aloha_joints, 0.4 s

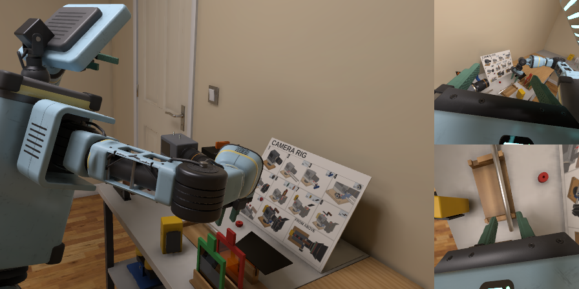R joints 88 85 -78 110 -81 71 -50, 404 -419 955, 9 28 -95, 95 -30 1, 41. L joints 104 41 -33 143 -102 64 41, 311 39 1366, 44 -89 -15, -90 -43 -9, 110. Torso joints 469. Base. Camera -363 -989 1474, 74 60 -29, 64 -76 6
[1.814, 0.707, -0.570, 2.490, -1.784, 1.114, 0.722, 1.00, 1.535, 1.485, -1.363, 1.926, -1.422, 1.241, -0.877, 0.37, 0.469, 0.000, 0.000, 0.000]

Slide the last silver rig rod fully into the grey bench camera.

[1.814, 0.707, -0.570, 2.490, -1.784, 1.115, 0.722, 1.00, 1.493, 1.451, -1.384, 1.911, -1.457, 1.190, -0.857, 0.37, 0.469, 0.000, 0.000, 0.000]
